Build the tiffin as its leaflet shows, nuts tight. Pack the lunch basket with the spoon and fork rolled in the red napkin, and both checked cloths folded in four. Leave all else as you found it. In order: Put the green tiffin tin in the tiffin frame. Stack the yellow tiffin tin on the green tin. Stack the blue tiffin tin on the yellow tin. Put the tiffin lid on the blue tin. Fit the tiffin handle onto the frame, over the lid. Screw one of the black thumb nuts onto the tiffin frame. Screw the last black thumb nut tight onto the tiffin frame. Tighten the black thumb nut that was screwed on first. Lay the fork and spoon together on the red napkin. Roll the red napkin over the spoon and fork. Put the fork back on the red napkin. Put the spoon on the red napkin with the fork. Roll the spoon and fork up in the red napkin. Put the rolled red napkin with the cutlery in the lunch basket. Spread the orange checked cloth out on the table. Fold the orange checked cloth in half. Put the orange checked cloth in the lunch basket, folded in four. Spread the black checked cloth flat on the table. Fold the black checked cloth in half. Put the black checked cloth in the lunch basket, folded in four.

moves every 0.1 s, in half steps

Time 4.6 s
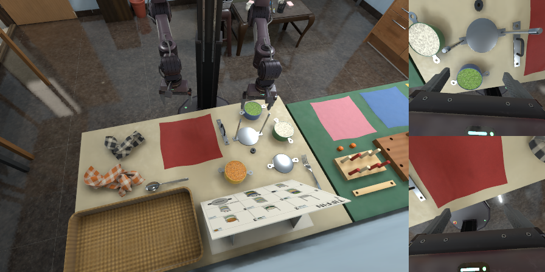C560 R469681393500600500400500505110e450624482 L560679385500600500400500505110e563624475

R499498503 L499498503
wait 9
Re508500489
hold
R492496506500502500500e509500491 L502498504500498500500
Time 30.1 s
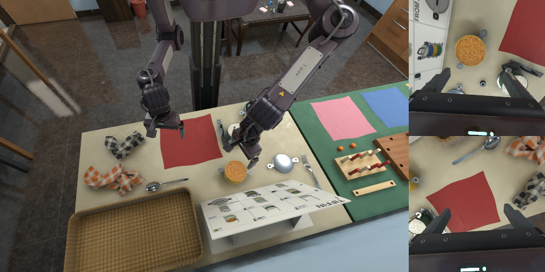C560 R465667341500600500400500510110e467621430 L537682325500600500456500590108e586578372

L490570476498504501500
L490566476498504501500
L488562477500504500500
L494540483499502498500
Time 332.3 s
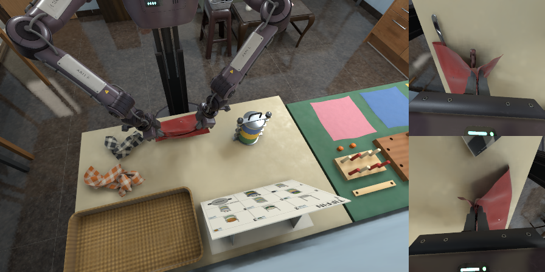C560 R450702364530593521477485596002e379587375 L493702374464593505523514404002e559590414

hold
R499498503498500501500
hold
B502500500
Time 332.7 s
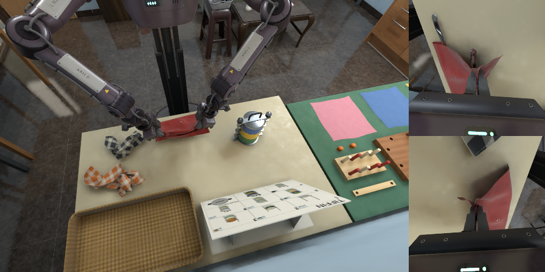C560 R450702364530593521477486596002e379587375 L493702374464593505523514404002e559590414

B508500500
B519500500
B529500500
B535500499
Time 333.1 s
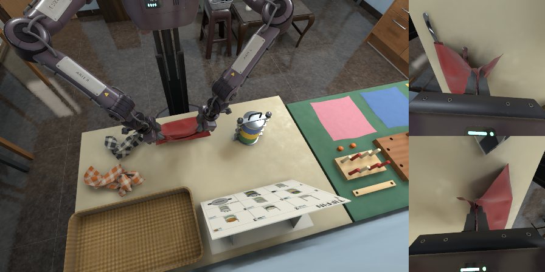C560 R452702358530593520477486596002e381587368 L495702368464593505523514404002e561590406

B538500499
B538500500
B533500500
B524500500
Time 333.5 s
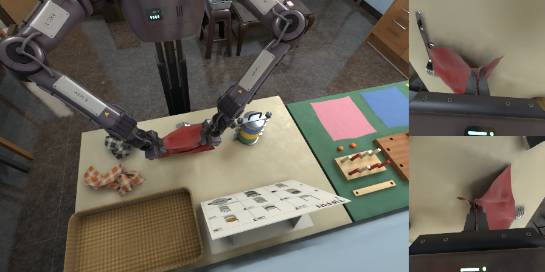C560 R456703340530593521477486596002e384587352 L499703351464593505523515404002e565590390

B513500500
hold
hold
hold
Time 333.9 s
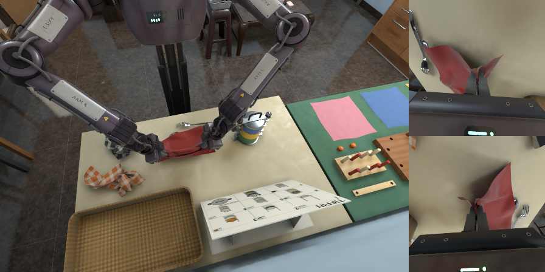C560 R456702338530593520477486596002e384587349 L499702348464593505523514404002e566590387

L502500499498500501500
hold
hold
hold
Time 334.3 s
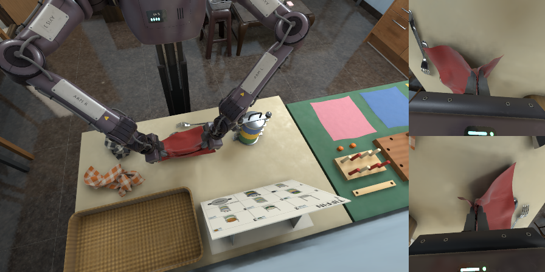C560 R457703338530593521477486596002e385587349 L500702348463593505523514404002e566590387

hold
R502492495495500498500 L501492497495500498500
R505486487492498497500 L505488488492500497500
R505486484492498497500 L505486484492500497500
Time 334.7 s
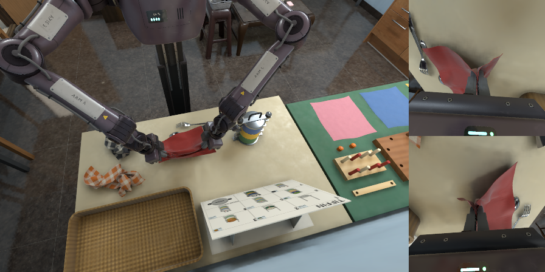C560 R457701336531593518477489597002e384586349 L500701347464593502523511403002e567589388

R504486485490500498500 L505486482492500497500
R504486485490500498500 L504486485490500498500
R504488485490500498500 L504486485490500498500
R505492482490500498500 L505490482490500498500
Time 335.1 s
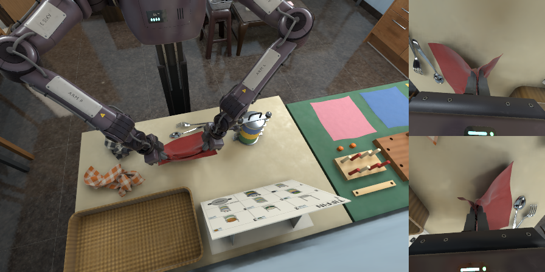C560 R458699332532594511476496597002e383585349 L501698343466594496523504403002e568587388

R506496477490500498500 L506496477490500498500
R507498474489500496500 L507500474489500496500
R506498475489500496500 L507500474489500496500
R506498475490500498500 L506498475487500497500
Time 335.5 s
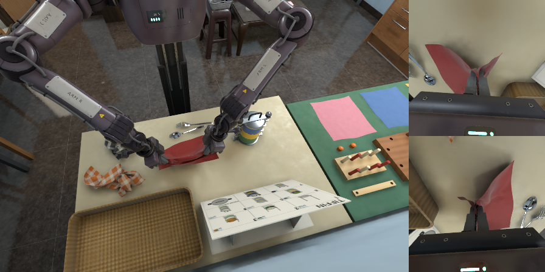C560 R459698327535594504476504597002e383585349 L502698337468594488523496403002e567587388

R505498478490500498500 L506498477490500498500
R503498487493500499500 L505498488495500498500
R501498497
hold
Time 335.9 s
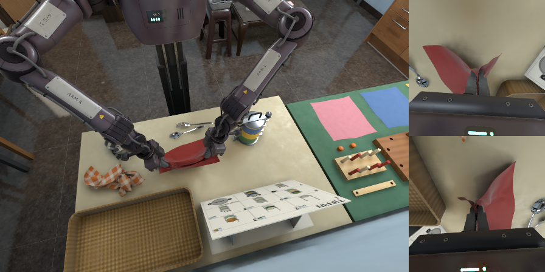C560 R460698323535594500476509597002e383585349 L503698333469594484523491403002e567587388

L501498502
hold
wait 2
R499508503496500500500 L501508502497500499500
R498516505494500501500 L501516502494500496500
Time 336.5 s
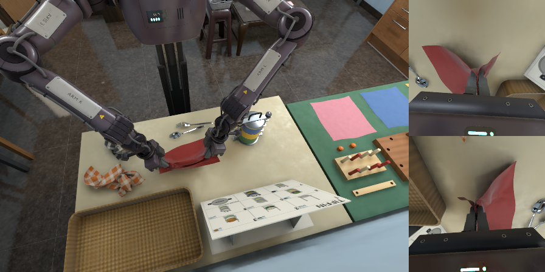C560 R460699323535594499476510597002e383585349 L503699333469594483523490403002e567588388

R499518507492500502500 L501518502493500495500
R498518505491502500500 L501518502493498495500
R498518505491502500500 L501518502493498495500
R498518505492500502500 L501518502494500496500
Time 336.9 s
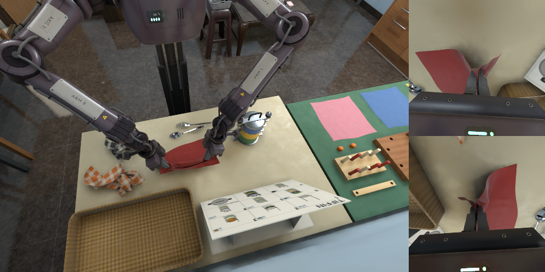C560 R460703324535594493477516596002e383588350 L503703333473594478523485404002e566590387

R498518505497500504500 L502518504498500496500
R498518505503500505500 L501520506503500496500
R498518505504500507500 L501518506505500497500
R497518504504502507500 L503518505507498496500
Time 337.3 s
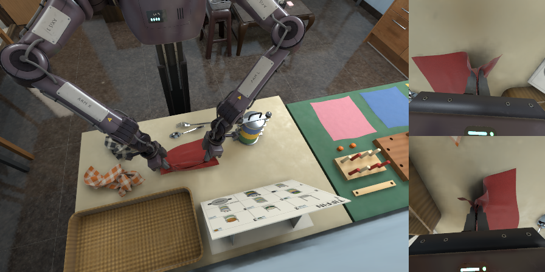C560 R459708325531595493477515596002e386590349 L503708334475595480523485404002e564592386

R496518506505502506500 L503518505507498496500
R496516504504500504514 L501518506507500496514
R499510503507500505500 L502510504511500499500
R499504498512500505528 L502502499512500501528
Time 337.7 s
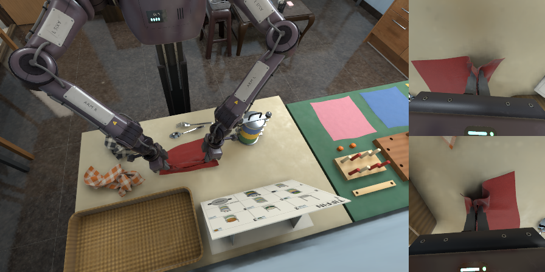C560 R459711325527596498477509597002e390592348 L503711334477596486523492403006e560595384

R500500496513500503500 L503498496513500503500
R502498495513500503538 L501498493513500503524
R505496491 L502496490
R506494486502500499515 L501494488503500501506
